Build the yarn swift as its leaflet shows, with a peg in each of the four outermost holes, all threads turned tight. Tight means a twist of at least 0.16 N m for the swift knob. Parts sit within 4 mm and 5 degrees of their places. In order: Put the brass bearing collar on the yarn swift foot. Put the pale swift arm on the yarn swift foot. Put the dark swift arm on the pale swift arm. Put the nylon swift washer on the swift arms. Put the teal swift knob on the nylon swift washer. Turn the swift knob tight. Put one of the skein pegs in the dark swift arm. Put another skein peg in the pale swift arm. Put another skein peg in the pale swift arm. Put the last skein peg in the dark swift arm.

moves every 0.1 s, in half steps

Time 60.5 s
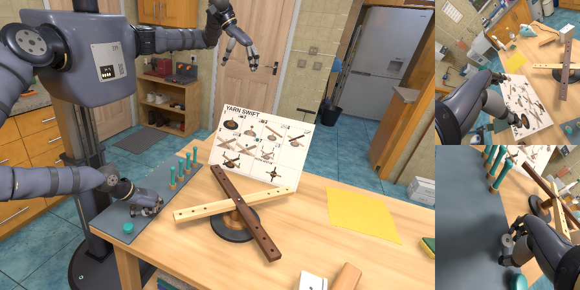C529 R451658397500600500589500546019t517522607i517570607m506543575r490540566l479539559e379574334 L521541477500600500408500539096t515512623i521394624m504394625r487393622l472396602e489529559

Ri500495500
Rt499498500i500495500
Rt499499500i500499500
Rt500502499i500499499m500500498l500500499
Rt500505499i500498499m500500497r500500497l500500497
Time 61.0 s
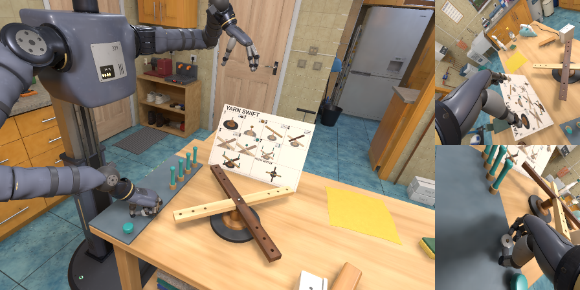C529 R451658397500600500589500546018t516522607i517567608m506543574r490540566l479539559e379574334 L521541477500600500408500539096t515512623i521394624m504394625r487393622l472396602e489529559

Rt500504499l501500497
Rt501504499i501496499m500500497r500500497
Ri501495498m500500497r500500497l501501498
Rt500503499m500500497l500500498
Rm500500497r500500497l500500498
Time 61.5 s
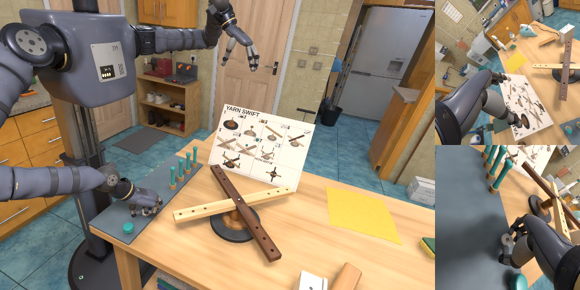C529 R451658397500600500589500546015t517525607i518566607m506543569r490540561l479540555e379574334 L521541477500600500408500539096t515512623i521394624m504394625r487393622l472396602e489529559

Ri500495499m500500497r500501498l500500498
hold
R500502500i501495499m500501498r500501498l500501498
hold
hold
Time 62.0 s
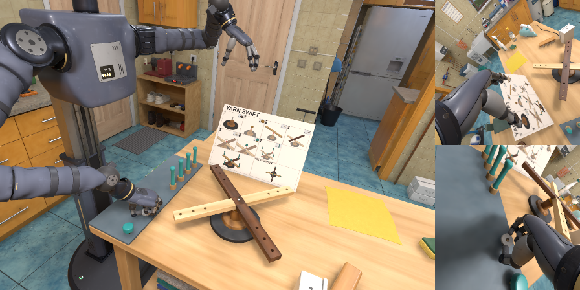C529 R451658397500600500589500546015t517525607i517567608m506544566r490541558l479540553e379574334 L521541477500600500408500539096t515512623i521394624m504394625r487393622l472396602e489529559

R500496500m500501499r499502499l500501500
R500488500
R504476499
R515468500
R542462499
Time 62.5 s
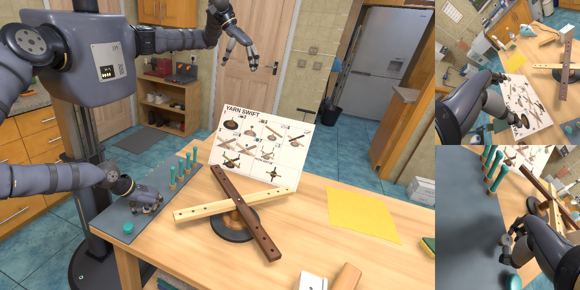C529 R452653397500600500589500546016t517525607i518567608m506545565r490542557l478541552e380573333 L521541477500600500408500539096t515512623i521394624m504394625r487393622l472396602e489529559

R571458499e557488493
R591458497e572488497
R599458498e575488502
R601460498e577488509
R599460498501500498500e576486511
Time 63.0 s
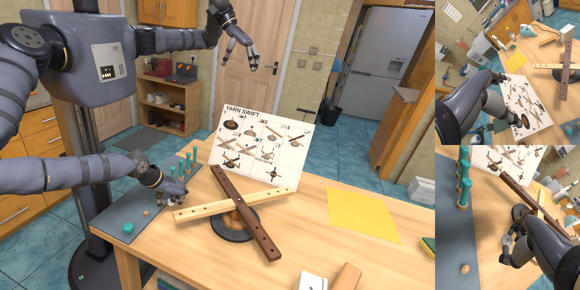C529 R476642397500600500589500546016t517525607i518567608m506545565r490542557l478541552e398570333 L522541477500600500408500539096t515512623i521394624m504394625r487393622l472396602e489529559

R600462496
R602464494
R604468495
R604472495
R605476493
